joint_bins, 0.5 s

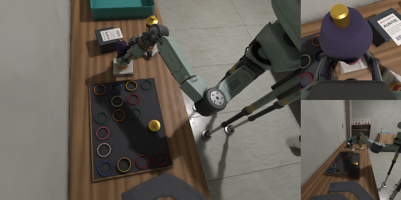R joints -35 99 80 105 113 74 127, 836 -201 107, 63 -19 -75, -34 -94 -5, 68. Torso joints 558. Base. Camera 881 383 841, -17 -39 -91, -98 20 9

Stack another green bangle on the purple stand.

100 129 116 169 124 140 112 145 128 128 128 128
